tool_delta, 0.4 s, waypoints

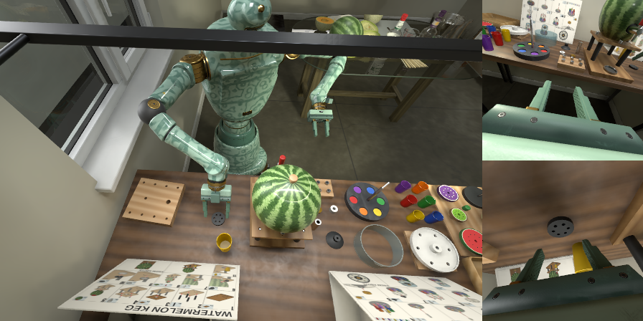R -87 818 302, -3 82 -57, 100 1 -4, 74. L 399 781 693, -1 32 -95, -100 2 2, 44. Base. Camera 877, 1 83 56, 100 -1 0

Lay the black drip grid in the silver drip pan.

R522503532499499500500 L500500500 B500500500
